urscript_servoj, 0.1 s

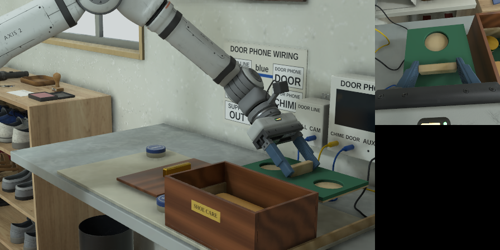R joints 14 56 74 -70 44 -70, 757 -317 112, 24 -73 -64, -95 -32 0, 70. Torso joints 574. Base. Camera 138 -1320 479, 34 91 -24, 94 -35 0
servoj([0.2371, 0.9814, 1.2875, -1.2295, 0.7604, -1.2266])
rq_move(94)
set_torso([0.574])
set_base([0.000, 0.000, 0.0000])

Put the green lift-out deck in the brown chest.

servoj([0.2495, 0.8761, 1.3446, -1.1869, 0.7707, -1.2962])
rq_move(117)
